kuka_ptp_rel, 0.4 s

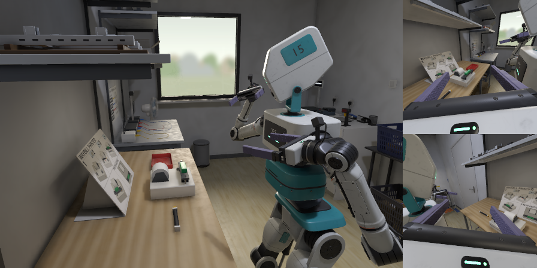R joints 31 56 67 139 -44 91 40, 209 -231 406, 56 82 -12, 77 -56 -31, 128. L joints -6 48 58 138 -49 75 -12, 300 222 325, 46 -88 -10, -87 -47 12, 128. Torso joints 359. Base. Camera 634 995 580, -16 -95 -26, -98 17 -1

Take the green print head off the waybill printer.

R: PTP_REL {A1 0.15, A2 0.12, A3 0.41, A4 0.00, A5 0.35, A6 0.09, A7 0.27}
L: PTP_REL {A1 0.00, A2 -0.18, A3 0.51, A4 0.12, A5 0.26, A6 0.28, A7 0.14}
SET_base({forward 58.7, left 1.0, turn_left 3.16})
